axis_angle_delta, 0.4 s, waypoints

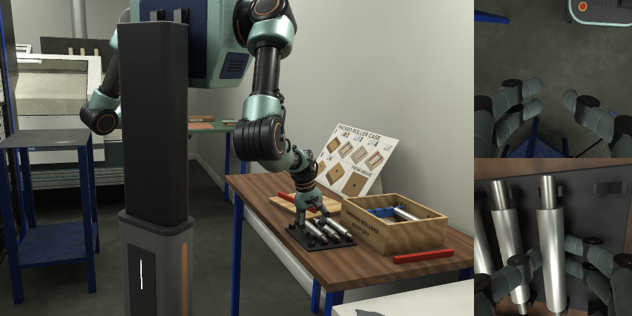R 245 -332 33, 22 -19 -96, -73 62 -29, 15, tips 0 -16 144, 12 16 146, -12 16 146. L 302 300 137, 0 0 -100, -100 0 0, 18, tips 0 18 145, 12 -17 147, -12 -17 147. Base. Camera -787 -681 525, 82 52 -24, 54 -84 3

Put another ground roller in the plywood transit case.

right position: 0.4 -0.4 4.2; rotation: 0.34 -0.04 -0.94 7.8; gripper: 0.0; thumb: 0.0 2.9 -1.6; index: 0.0 -2.5 -1.2; middle: 0.0 -2.4 -1.1
left position: 0.0 0.0 0.0; gripper: 1.8; thumb: 0.0 0.0 0.0; index: 0.0 0.0 0.0; middle: 0.0 0.0 0.0
base: 0.0 0.0 0.0
